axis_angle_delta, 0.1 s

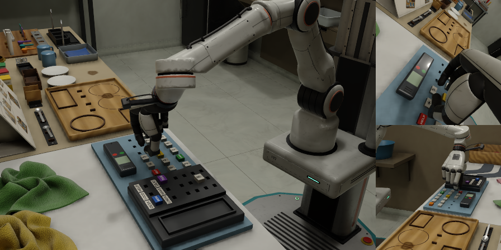R 653 -131 61, 1 1 -100, -20 -98 -1, 10, tips 24 44 155, 25 90 157, 9 62 104, -14 57 90, -30 55 82. Camera 1193 679 655, -57 -67 -47, -77 64 2

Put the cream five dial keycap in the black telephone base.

position: -0.4 -1.3 -2.0; rotation: -0.98 0.10 -0.18 0.5; gripper: 1.0; thumb: 0.0 0.0 0.0; index: 0.0 0.0 0.0; middle: 0.0 0.0 0.1; ring: 0.0 0.0 0.3; little: 0.0 0.1 0.2
